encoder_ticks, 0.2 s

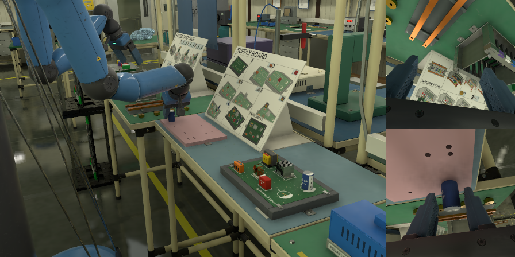R joints -23 12 78 36 -73 -69, 487 89 45, 5 63 -78, -100 7 -1, 41. L joints 23 -7 135 0 -98 1, 430 364 214, 47 19 -86, -40 92 -1, 94. Torso joints 741. Camera -10 -1148 468, 40 85 -34, 90 -44 -4
1791,2184,2933,2454,1216,1263,41,2311,1971,3582,2051,938,2055,94,741

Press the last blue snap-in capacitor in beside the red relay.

1789,2186,2926,2455,1220,1261,41,2311,1971,3582,2051,938,2055,94,741
